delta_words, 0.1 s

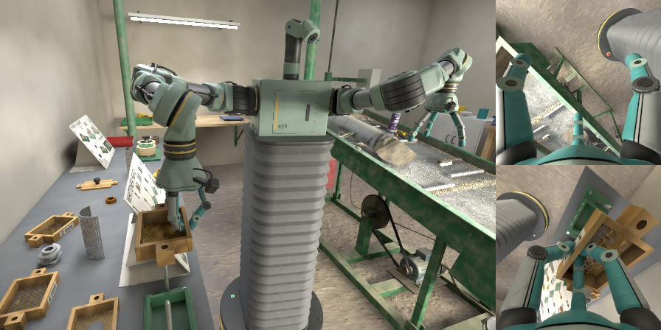R -124 304 484, 0 100 -1, -94 0 -33, 3, tips 0 -14 145, 4 4 145, -6 5 144. L 636 191 890, 0 100 0, -99 0 -17, 142, tips 0 82 147, 71 -41 147, -71 -41 147. Base. Camera 572, 1 33 94, 100 -3 0

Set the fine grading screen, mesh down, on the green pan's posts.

R left 2 down 54 near 2 tipaway 0 open 20t500524485i475482476m526484477 L right 0 tipaway 0 B500500500
